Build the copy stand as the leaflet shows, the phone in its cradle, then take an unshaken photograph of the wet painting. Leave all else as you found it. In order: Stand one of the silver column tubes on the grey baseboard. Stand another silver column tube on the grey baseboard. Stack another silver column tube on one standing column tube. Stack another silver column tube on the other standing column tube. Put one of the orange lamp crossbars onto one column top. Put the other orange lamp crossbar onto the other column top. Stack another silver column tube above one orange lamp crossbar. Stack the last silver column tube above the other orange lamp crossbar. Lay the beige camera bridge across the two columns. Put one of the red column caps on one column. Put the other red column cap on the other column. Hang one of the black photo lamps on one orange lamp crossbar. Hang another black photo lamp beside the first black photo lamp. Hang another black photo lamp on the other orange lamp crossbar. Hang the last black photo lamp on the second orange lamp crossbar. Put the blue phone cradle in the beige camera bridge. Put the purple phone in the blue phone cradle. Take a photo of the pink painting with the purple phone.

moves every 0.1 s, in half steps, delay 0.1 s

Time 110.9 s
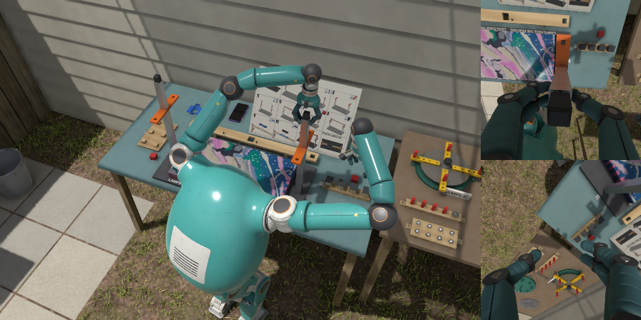C549 R601806503515599506461500592060t500461645i512538646m488538647e600778431 L555790553498600500592502462024t500520645i512479646m488479646e483747556

hold
Lt500482493i500517494m500516494
Lt500494498i500506498m500506498
Lt500501500i500499500m500499500
Lt500502500i500498500m500498500
Lt500503500i500497500m500497500
Lt500504500i500496500m500496500
Lt500513500i500488500m500488500
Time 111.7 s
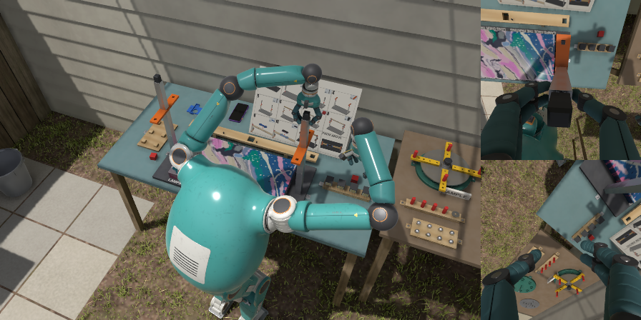C549 R601806503515599506461500592060t500461645i512538646m488538647e600778431 L555791553498600500592502462029t500522645i512477646m488477646e483747557

L500500500t500520500i500481500m500480500
Lt500520500i500481500m500481500
hold
Lm500494500
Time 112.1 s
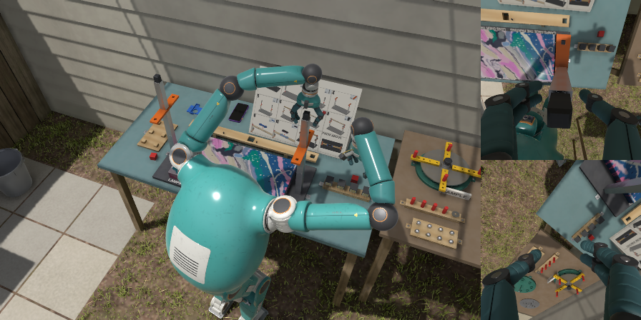C549 R601806503515599506461500592060t500461645i512538646m488538647e600778431 L555791553498600500592502462063t500540645i512461647m488460646e483747557

hold
hold
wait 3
L500496500
L500478500
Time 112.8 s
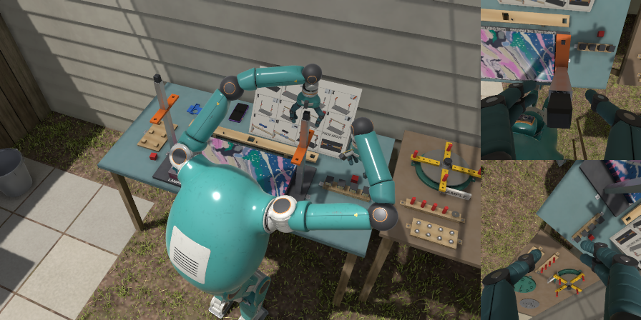C549 R601806503515599506461500592060t500461645i512538646m488538647e600778431 L555791553498600500592502462075t500547645i512454646m488454646e483747557

L500454500
L500432500
L501426506501496498500
L501450528505480497500
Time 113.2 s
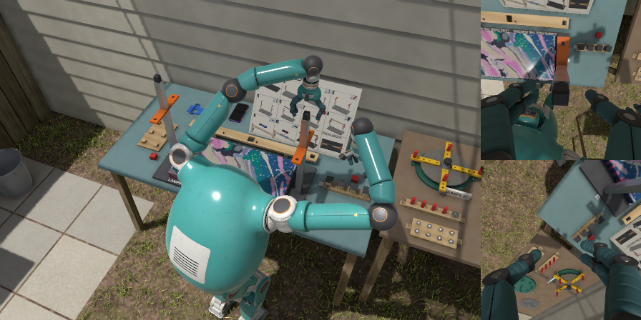C549 R601806503515599506461500592060t500461645i512538646m488538647e600778431 L555780554498600500593502462075t500547645i512454646m488454646e485747553

L499484553509464495500
L495514562509460495500
L487530561508462496500
L479548562504464498500
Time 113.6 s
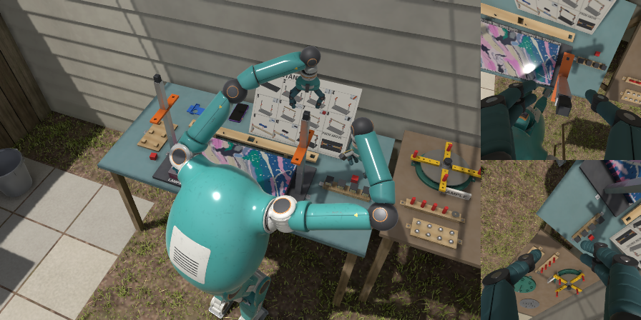C549 R601806503515599506461500592060t500461645i512538646m488538647e600778431 L554778564501600506599500486075t500547645i512454646m488454646e486747552

L471564566503464500500
L464574566500468500500e448496553
L460578560497472500500
L457578555496474499500
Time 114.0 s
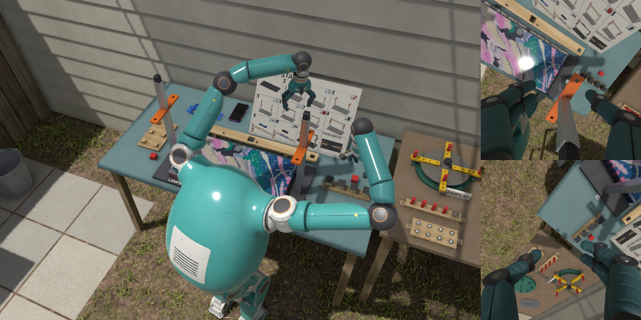C549 R601806503515599507461500592060t500461645i512538646m488538647e600778431 L549790576500600508600500508075t500547645i512454646m488454646e476747563

L455580554496476499500
L455580554494478498500
L456580552491478498500
L456580552492480497500e459520542
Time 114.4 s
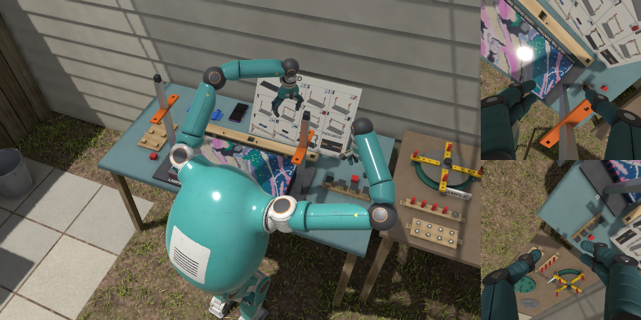C549 R601806503515599507461500592060t500461645i512538646m488538647e600778431 L539807588499600504596500526075t500547645i512454646m488454646e466749575

L456582552492480497500
L455580551492478497500
L455580554492478497500
L455580554492478497500
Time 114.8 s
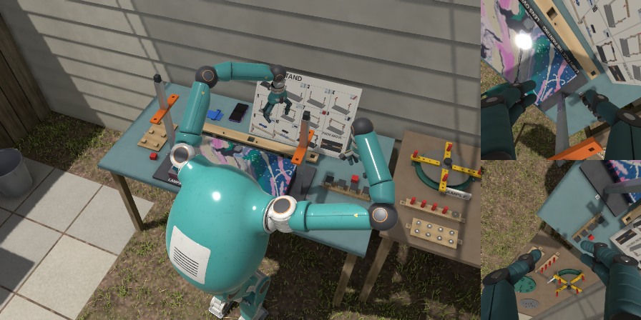C549 R601806503515599507461500592060t500461645i512538646m488538647e601778431 L530824599502600498591499541075t500547645i512454646m488454646e457754584

L457582555492476497500
L458580556495476496500e474534530
L460578555495474496500e471540531
L462572552495476496500e467548532
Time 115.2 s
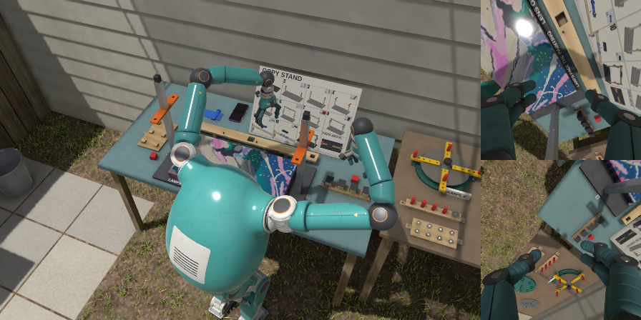C549 R601806503515599507461500592060t500461645i512538646m488538647e600778431 L520842610505600493582500557075t500547645i512454646m488454646e450762591

L466568550495476496500
L473558545498478496500
L474558540498480499500
L470564545498478499500
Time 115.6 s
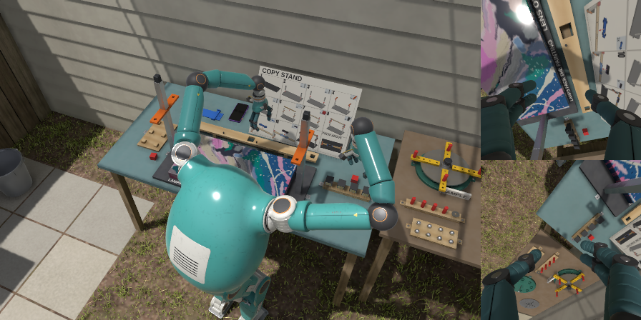C549 R601806503515599507461500592060t500461645i512538646m488538647e600778431 L513858622510599491570500572075t500547645i512454646m488454646e444771597

L465576551500474497500
Re500498500 L461584553500472497500e483554522
L462584552498472499500e486556517
L463580547498472499500e492556517
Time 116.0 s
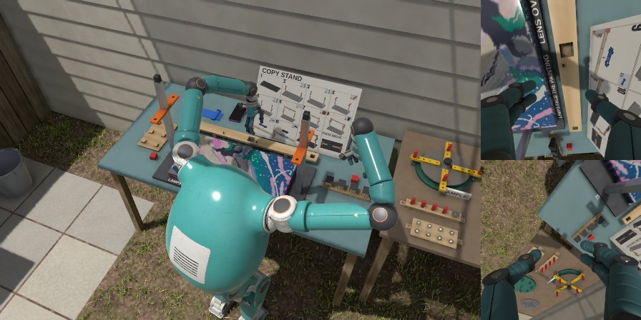C549 R601806503515599507461500592060t500461645i512538646m488538647e600778431 L505874632512599492555500584075t500547645i512454646m488454646e442781601

L466576540501476498500e496546512
L474560530501482498500e497536508
L484538520501488498500
L490522510
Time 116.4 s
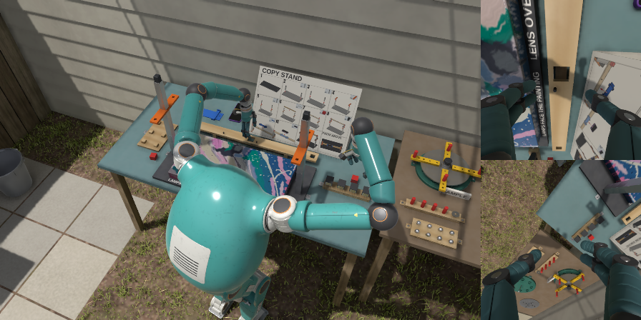C549 R601806503515599507461500592060t500461645i512538646m488538647e600778431 L499888640514599494541500591075t500547645i512454646m488454646e441791604

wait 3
L500500500
hold
hold
L501518496
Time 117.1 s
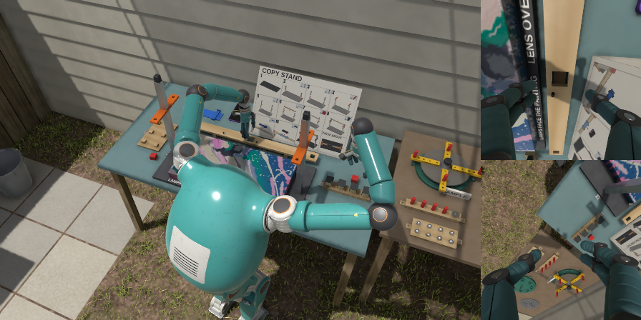C549 R601806503515599506461500592060t500461645i512538646m488538647e600778431 L498890641514599494539500592075t500547645i512454646m488454646e440793604

L502536494499500502500
L501550496
L502554497502500501500
L500550497
